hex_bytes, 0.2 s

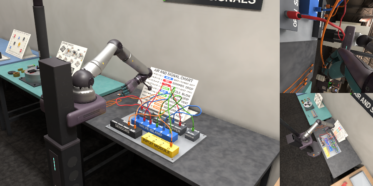R -113 774 1743, -81 57 14, -16 0 -99, 1, tips 15 37 124, 16 59 125, 6 45 63, -10 43 56, -22 41 51. Base. Camera 1726, 1 40 92, 100 -2 0

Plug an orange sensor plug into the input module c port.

75A9776316D8810731FF080C8277E680C7D47F2800800800800800800800800800800800800
